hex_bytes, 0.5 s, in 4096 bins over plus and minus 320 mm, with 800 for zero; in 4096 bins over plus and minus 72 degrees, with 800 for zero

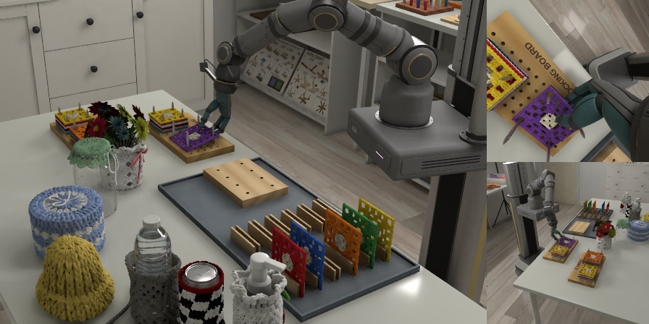R -92 777 1738, -64 63 -44, 54 77 33, 18, tips 12 24 104, 17 55 106, 3 55 105. Base. Camera 828, 1 45 89, 100 -1 0

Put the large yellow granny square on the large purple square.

7FC8517F160C8267E9C0D800800800800800800800800800800800800
